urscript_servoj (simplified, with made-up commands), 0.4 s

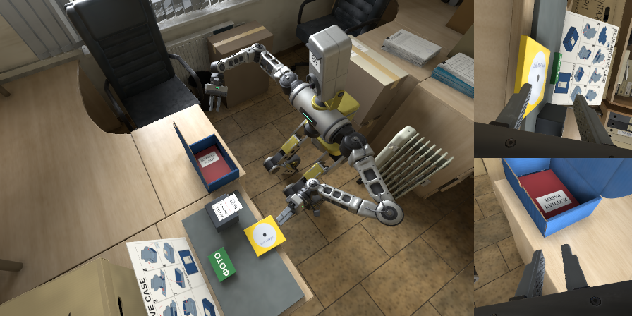R joints 66 92 -55 108 122 -61 -64, 436 -340 908, 47 57 -67, 88 -35 32, 24. L joints 79 77 -112 140 -18 -77 9, 449 306 819, 95 21 -22, 24 -7 97, 56. Torso joints 234. Base. Camera 724 488 1806, -23 -47 -85, -87 49 -4
right: servoj([1.1497, 1.6027, -0.9580, 1.8826, 2.1329, -1.0617, -1.1229])
right: rq_move(200)
left: servoj([1.3798, 1.3384, -1.9510, 2.4396, -0.3171, -1.3436, 0.1632])
left: rq_move(125)
set_torso([0.234])
set_base([0.000, 0.000, 0.0000])

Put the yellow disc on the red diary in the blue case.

right: servoj([1.1492, 1.6032, -0.9585, 1.8831, 2.1327, -1.0608, -1.1233])
left: servoj([1.1814, 1.1621, -2.0773, 2.2983, -0.7184, -1.6260, 0.4822])
set_base([0.000, 0.000, -0.0002])
